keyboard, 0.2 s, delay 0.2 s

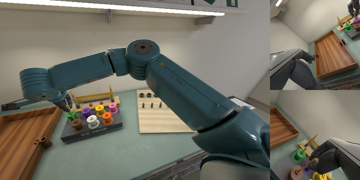R -314 301 306, -6 100 7, -42 -8 90, 4, tips 16 38 124, 24 57 126, 6 59 125. L -485 188 -103, 0 100 0, 62 0 -79, 96, tips 15 12 123, 21 -106 124, 4 -106 125. Base. Head -38 33. Camera 504, 0 54 84, 100 0 0

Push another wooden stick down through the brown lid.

R> f23 x4
